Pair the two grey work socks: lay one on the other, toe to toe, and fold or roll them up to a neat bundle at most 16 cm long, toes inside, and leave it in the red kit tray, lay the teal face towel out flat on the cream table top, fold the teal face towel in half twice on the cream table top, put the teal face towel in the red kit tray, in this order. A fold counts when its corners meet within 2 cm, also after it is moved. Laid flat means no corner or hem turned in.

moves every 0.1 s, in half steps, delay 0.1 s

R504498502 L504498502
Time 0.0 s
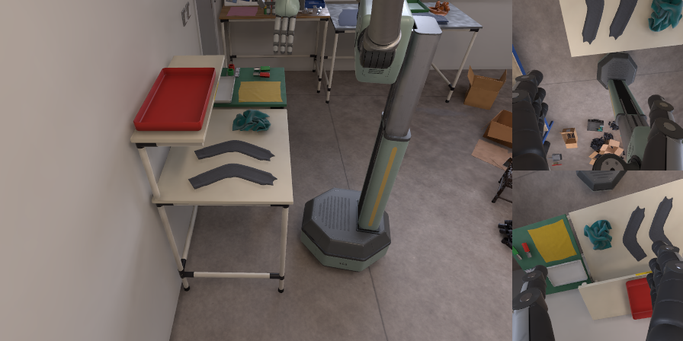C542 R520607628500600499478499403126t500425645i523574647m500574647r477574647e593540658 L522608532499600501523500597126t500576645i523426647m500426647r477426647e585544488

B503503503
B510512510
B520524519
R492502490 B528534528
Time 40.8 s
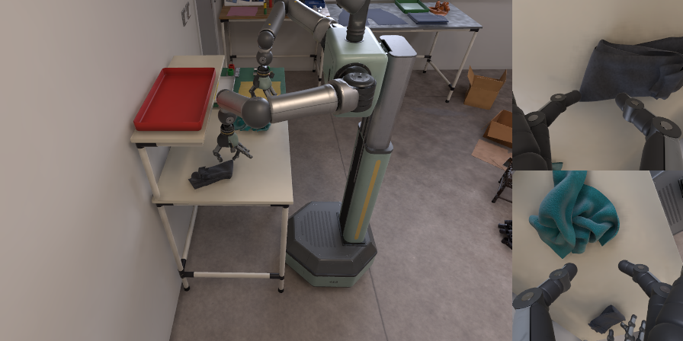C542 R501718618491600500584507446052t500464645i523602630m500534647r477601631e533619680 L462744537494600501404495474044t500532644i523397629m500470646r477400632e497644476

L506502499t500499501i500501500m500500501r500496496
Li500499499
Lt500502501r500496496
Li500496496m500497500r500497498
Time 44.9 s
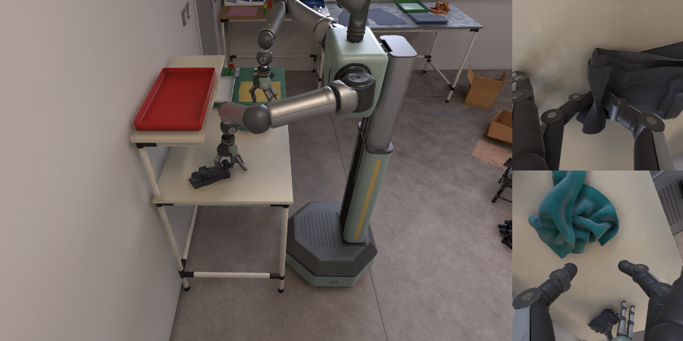C542 R501718618491600500584507446052t500464645i523602630m500534647r477601631e533619680 L459755537485599500405486473003t500513643i523414642m500492646r477416642e498650477

L561476529r500505502
L574480537r500502501e495494516
L582488543r500501500e494498525
L588494544r500502501e493502535
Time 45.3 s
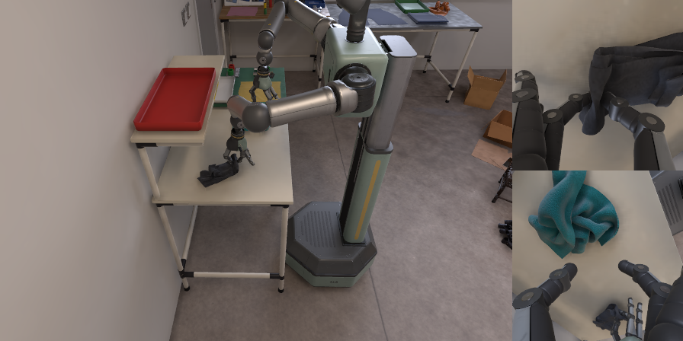C542 R501717618491600500584508446052t500464645i523602630m500534647r477601631e533619680 L473751544485599501405485473003t500512643i523416643m500492646r477420644e497649479

L590494544r500502501e494502543
L588494544e491486553
L582494541e493488559
L571496534e495486555
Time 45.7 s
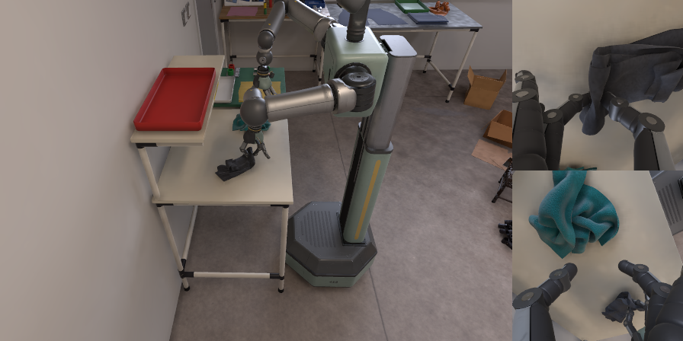C542 R501718618491600500584507446052t500464645i523602630m500534647r477601631e533619680 L491750554485599501405485473003t500512643i523416643m500492646r477422645e495648490

L550496524e496476543
L531498511
L516498505
hold
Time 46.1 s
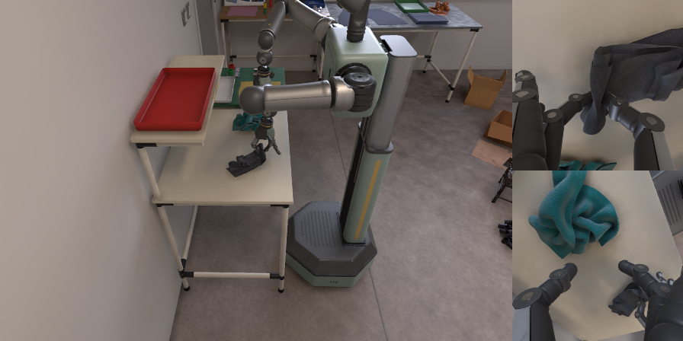C542 R501718618491600500584507446052t500464645i523602630m500534647r477601631e533619680 L501749559485599500405486473003t500512643i523416643m500492646r477422645e495645496

hold
hold
hold
hold
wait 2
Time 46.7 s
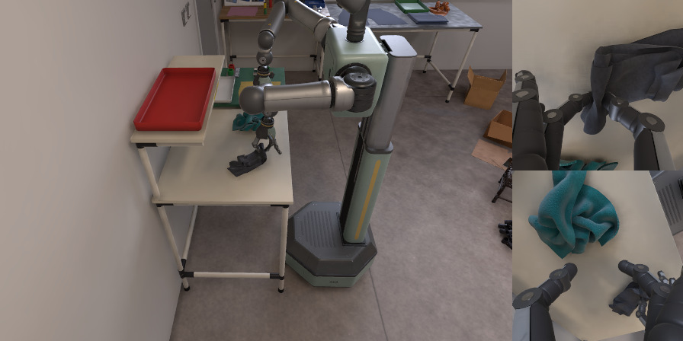C542 R501717618491600500584507446052t500464645i523602630m500534647r477601631e533619680 L501749559485599501405486473003t500512643i523416643m500492646r477422645e495645497

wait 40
L498490496500502498500
L491478493
L483462486502500496500
L474450480501500492500
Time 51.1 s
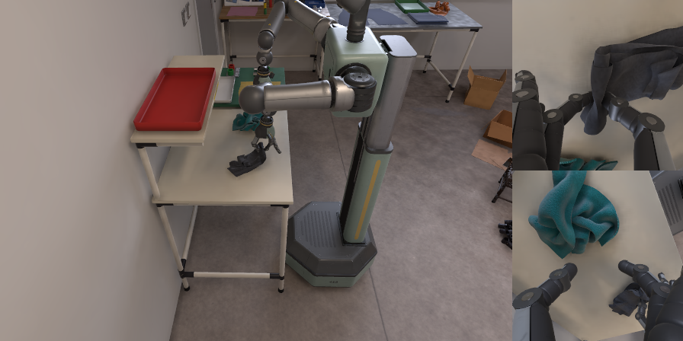C542 R501718618491600500584507446052t500464645i523602630m500534647r477601631e533619680 L500746558487599501404487474003t500512643i523416643m500492646r477422645e495642493

L459448474503500490500
L447454467503500488500
L436472460503500488500
L432492458503500488500
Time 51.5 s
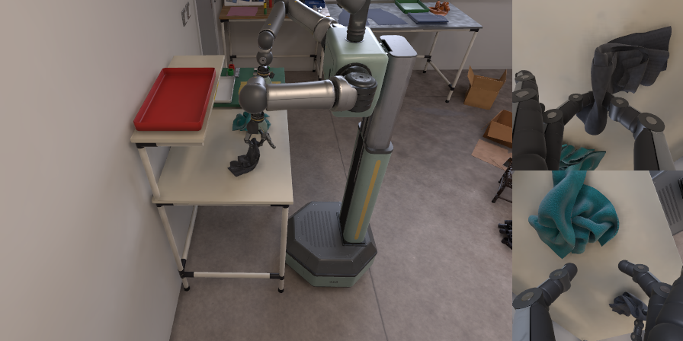C542 R501717618491600500584507446052t500464645i523602630m500534647r477601631e533619680 L490736552495600503404496474003t500512643i523416643m500492646r477422645e496636482

L436514460503500488500
L445530465503500490500
L461538473
L474536482502500498500
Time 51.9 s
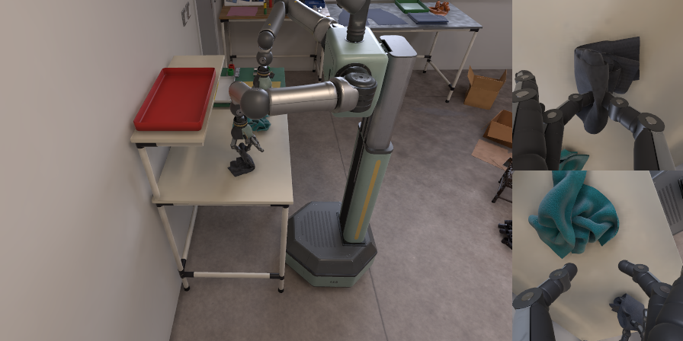C542 R501718618491600500584507446052t500464645i523602630m500534647r477601631e533619680 L476740544503600505404504474003t500512643i523416643m500492646r477422645e497639478

L485526489e498512504
L491518493t500479490i500495497m500533478e499502508
L496508496t500489495i500492495m500521487r500494497e499502506
L496502496t500508500i500487491m500496498r500483490
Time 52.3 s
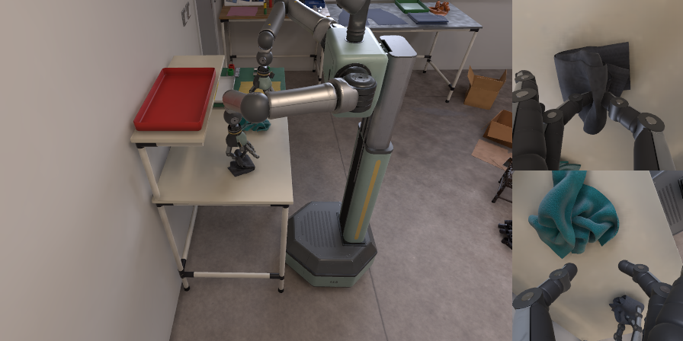C542 R501717618491600500584508446052t500464645i523602630m500534647r477601631e533619680 L473746542504600505404505474003t500512643i523415643m500492646r477422645e497641478

L493500493t500522502i500485488m500477501r500483490
L491500491t500524502m500473501r500487491
L487502489t500520501m500476501r500489491
L485502487500500502500t500510500i500493494m500489500r500492493
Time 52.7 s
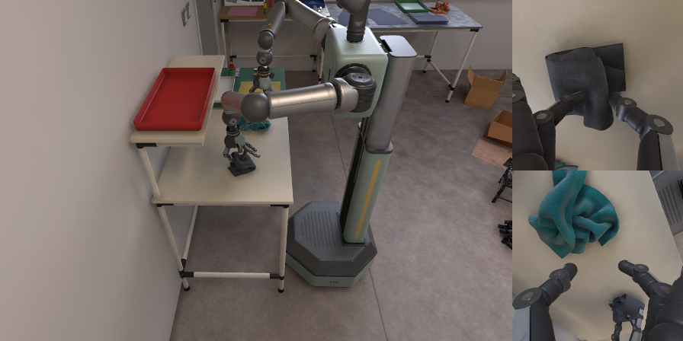C542 R501717618491600500584507446052t500464645i523602630m500534647r477601631e533619680 L471746541504600505404505474041t500530645i523403634m500472647r477405635e497641478

L481502486499500506500t500503500i500493494m500497500r500494495
L474502482497500510500m500501500
L472500482497500514500i500498498
L474500482495500514500
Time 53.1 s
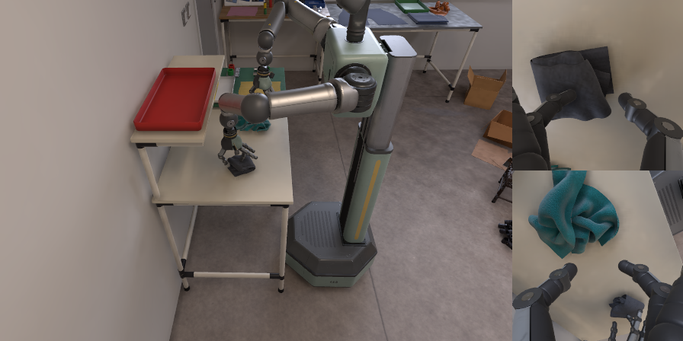C542 R501717618491600500584507446052t500464645i523602630m500534647r477601631e533619680 L466747538499600504403500474053t500536645i523397629m500465647r477398629e497641477

L483500486497500512500
L489500489499500510500
hold
hold
